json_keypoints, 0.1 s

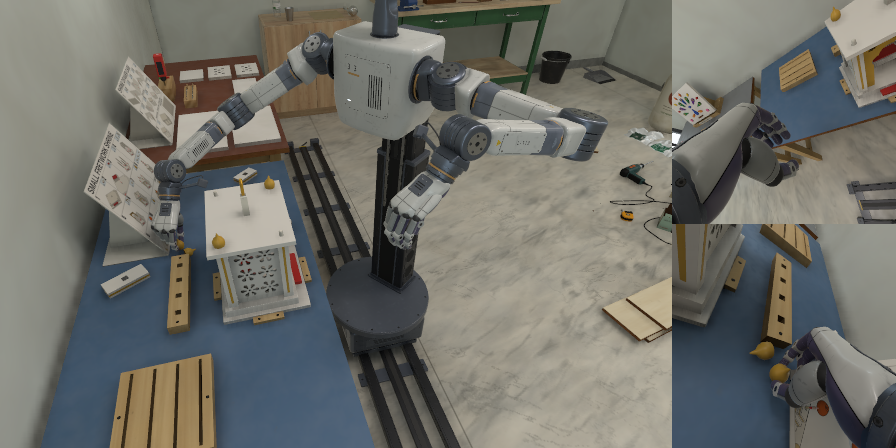R 662 -307 28, 0 1 -100, 81 58 0, 11, tips 15 29 124, 15 65 125, 7 45 63, -10 42 56, -22 41 51. L 501 381 327, 0 0 -100, -94 34 0, 32, tips 15 -23 124, 21 -70 126, 4 -70 125, -13 -70 121, -27 -73 109. Base. Camera 1104 709 895, -59 -51 -63, -64 77 -1
{"right": {"points": [662.5, -307.3, 147.9, 649.6, -315.8, 27.8, 675.3, -297.5, 27.9], "thumb": [15.4, 28.6, 123.9], "index": [15.3, 65.4, 124.9], "middle": [6.7, 44.6, 62.9], "ring": [-10.4, 42.3, 56.4], "little": [-21.8, 41.5, 51.3]}, "left": {"points": [501.4, 380.5, 447.2, 476.8, 390.0, 327.2, 525.7, 372.1, 327.1], "thumb": [15.0, -23.2, 124.2], "index": [20.8, -70.4, 125.6], "middle": [4.1, -70.1, 124.8], "ring": [-12.7, -70.4, 121.3], "little": [-27.3, -73.0, 109.0]}, "base": [0.0, 0.0, 0.000]}

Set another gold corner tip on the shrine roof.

{"right": {"points": [663.1, -306.9, 197.9, 654.6, -311.5, 77.9, 671.6, -300.9, 77.9], "thumb": [18.2, 54.5, 114.4], "index": [19.9, 39.6, 114.0], "middle": [6.7, 44.6, 62.8], "ring": [-10.6, 42.4, 56.5], "little": [-21.2, 40.9, 51.4]}, "left": {"points": [501.0, 380.5, 447.3, 476.4, 390.0, 327.4, 525.4, 372.1, 327.3], "thumb": [15.5, -23.0, 124.2], "middle": [4.1, -70.0, 124.8], "ring": [-12.6, -70.3, 121.2], "little": [-27.2, -73.2, 109.0]}}
